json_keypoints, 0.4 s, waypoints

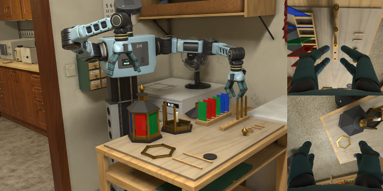R 524 -218 374, 0 0 -100, 0 100 0, 112, tips 19 -66 131, 19 66 131, -19 66 131, -19 -66 131. L 549 393 170, 0 0 -100, 94 34 0, 26, tips 19 22 132, 19 -21 131, -19 -21 132, -19 21 131. Base. Camera 1912 -742 616, -89 39 -24, 42 91 -6
{"right": {"points": [524.5, -218.1, 493.6, 524.2, -284.1, 373.7, 524.3, -152.4, 373.6], "thumb": [18.6, -65.9, 131.2], "index": [18.6, 65.7, 131.2], "middle": [-18.6, 65.7, 131.2], "ring": [-18.6, -65.7, 131.2]}, "left": {"points": [548.5, 393.2, 289.9, 570.5, 400.6, 169.8, 526.8, 384.9, 169.9], "thumb": [18.6, 21.5, 131.5], "index": [18.6, -21.1, 131.2], "middle": [-18.6, -21.4, 131.5], "ring": [-18.6, 21.2, 131.1]}, "base": [0.0, 0.0, 0.000]}

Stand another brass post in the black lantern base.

{"right": {"points": [524.2, -218.2, 493.8, 524.1, -284.1, 373.8, 524.1, -152.4, 373.8]}, "left": {"points": [549.0, 392.0, 284.5, 570.0, 399.5, 164.6, 528.6, 384.5, 164.5], "thumb": [18.6, 18.6, 131.5], "index": [18.6, -18.7, 131.2], "middle": [-18.6, -18.4, 131.5], "ring": [-18.6, 18.8, 131.1]}}
